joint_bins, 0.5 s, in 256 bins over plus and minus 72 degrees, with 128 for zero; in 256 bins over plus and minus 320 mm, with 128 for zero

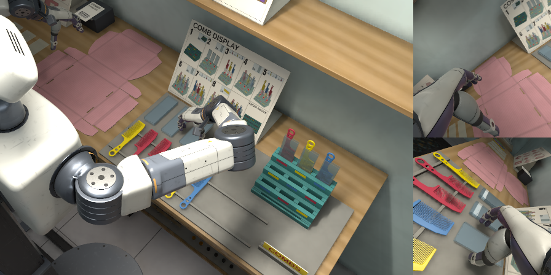R joints 79 24 -119 67 -41 37 102, 567 -69 51, 0 0 -100, 0 100 0, 68, tips 15 5 125, 23 88 126, 6 88 125, -10 40 66, -21 39 59. L joints 84 91 -85 124 66 -59 40, 468 391 294, 0 0 -100, -100 0 0, 96, tips 15 12 123, 21 -106 124, 4 -106 125, -13 -107 122, -28 -104 102. Torso joints 796. Camera -146 -618 1272, 48 33 -81, 61 -79 4

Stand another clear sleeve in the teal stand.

125 126 128 124 128 129 125 159 128 129 128 128 126 128 128 126 128 128 128 128 128 128 128 128 128 128 128 128 128 128 255 128 128 128 128 128 128 128 128 128 128 128 128 128 128 128 128
